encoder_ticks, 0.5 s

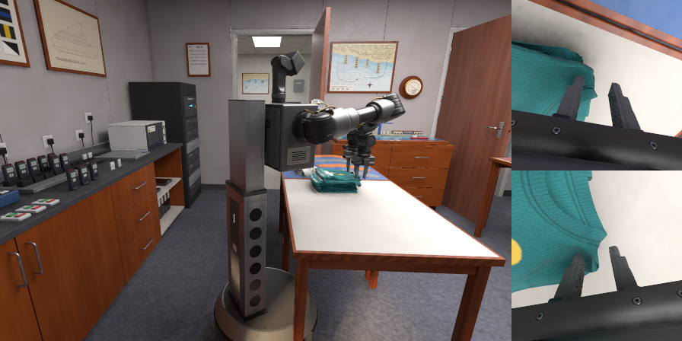R joints 103 5 -120 85 -58 14 105, 561 -64 88, 2 6 -100, 91 -41 0, 34. L joints 99 -3 -128 56 -60 31 -140, 637 69 85, -3 -5 -100, 91 -41 0, 34. Torso joints 695. Base. Camera -594 -1030 509, 44 86 -27, 89 -46 0
3217,2110,681,3020,1382,2208,3247,34,3177,2009,596,2682,1368,2401,458,34,695,0,0,2048

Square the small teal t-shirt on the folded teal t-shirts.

3219,2108,670,2962,1380,2241,3198,34,3163,1945,531,2545,1373,2495,415,34,695,0,0,2048
